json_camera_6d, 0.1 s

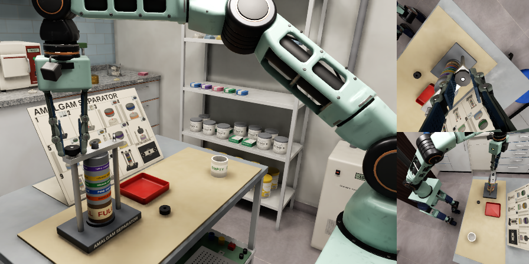R -271 25 641, -4 94 33, -91 10 -40, 31. Base. Camera 502, 4 -94 -33
{"arm": {"position": [-0.271, 0.025, 0.641], "rotation": [0.410, 0.323, -0.853, -0.911, 0.099, -0.401], "gripper": 0.031}, "base": [0.000, 0.000, 0.000]}

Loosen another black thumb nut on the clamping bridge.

{"arm": {"position": [-0.270, 0.026, 0.640], "rotation": [0.800, 0.233, -0.553, -0.599, 0.241, -0.764], "gripper": 0.025}, "base": [0.000, 0.000, 0.000]}
